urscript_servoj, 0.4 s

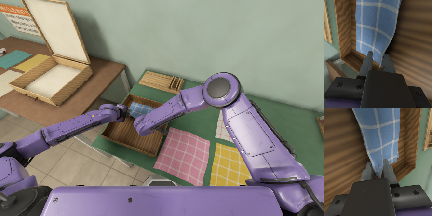R joints 103 -11 48 93 -89 -78 66, 472 40 37, 54 -18 -82, 77 -28 57, 26. L joints 50 62 104 113 -123 -58 -33, 534 214 37, 54 -19 -82, -77 28 -57, 26. Torso joints 757. Base. Head 0 55. Camera 122 0 682, 57 0 -82, 0 -100 0
servoj([1.7918, -0.1905, 0.8426, 1.6302, -1.5606, -1.3548, 1.1509]) # right
rq_move(183) # right
servoj([0.8722, 1.0806, 1.8207, 1.9637, -2.1469, -1.0086, -0.5674]) # left
rq_move(184) # left
set_torso([0.757])
set_base([0.000, 0.000, 0.0000])
set_head([0.0002, 0.9599])

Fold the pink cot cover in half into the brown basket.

servoj([1.7957, -0.2020, 0.8437, 1.6401, -1.5543, -1.3621, 1.1698]) # right
servoj([0.8648, 1.1020, 1.8170, 1.9875, -2.1591, -1.0022, -0.5568]) # left
set_base([0.000, 0.000, -0.0002])
